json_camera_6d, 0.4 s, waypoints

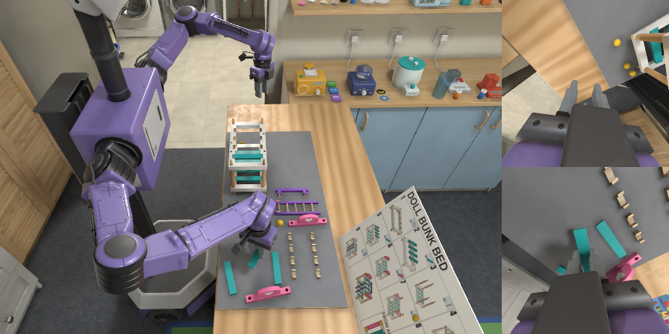R 22 251 951, 2 70 71, 90 30 -32, 19. L 44 -306 1305, 1 69 72, -66 55 -52, 30. Base. Camera 926, -1 -69 -72
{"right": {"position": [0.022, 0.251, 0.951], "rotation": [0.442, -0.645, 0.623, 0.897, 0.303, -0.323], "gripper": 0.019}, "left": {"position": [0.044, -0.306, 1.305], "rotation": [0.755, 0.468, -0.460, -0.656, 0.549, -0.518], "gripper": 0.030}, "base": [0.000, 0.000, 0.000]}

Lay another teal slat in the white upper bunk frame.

{"right": {"position": [0.067, 0.094, 0.946], "rotation": [0.781, -0.434, 0.450, 0.623, 0.484, -0.614], "gripper": 0.000}, "left": {"position": [0.045, -0.306, 1.306], "rotation": [0.754, 0.468, -0.460, -0.656, 0.548, -0.518], "gripper": 0.030}, "base": [0.000, 0.000, 0.000]}
